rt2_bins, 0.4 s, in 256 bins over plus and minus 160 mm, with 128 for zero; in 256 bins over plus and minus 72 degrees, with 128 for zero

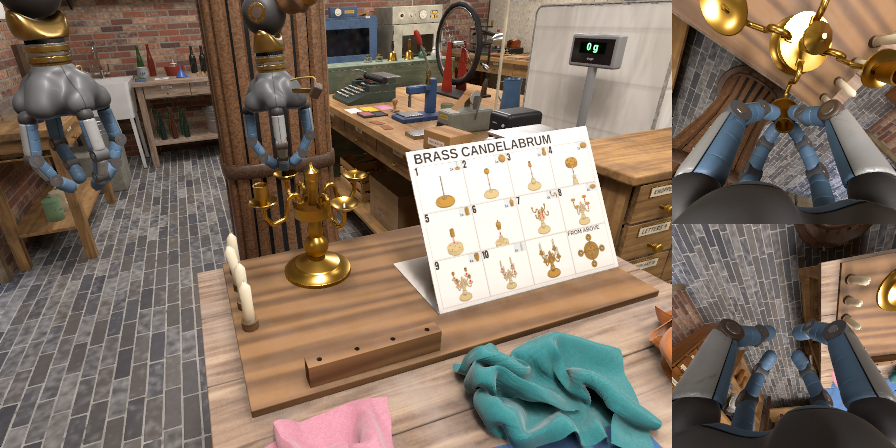R 487 -435 284, 0 0 -100, 81 58 0, 40, tips 0 -30 179, 30 0 179, 0 30 179, -30 0 179. L 401 -81 238, 5 2 -100, 98 -17 4, 21, tips 0 21 178, 21 0 178, 0 -20 179, -20 0 179. Base. Camera 1278 -249 515, -86 27 -44, 32 95 -4

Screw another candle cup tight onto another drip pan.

0 128 128 128 128 128 128 202 128 128 128 128 128 128 128 128 128 128 128 128 128 128 128 130 131 52 247 128 128 128 128 128 128 128 128 128 128 128 128 128 128 128
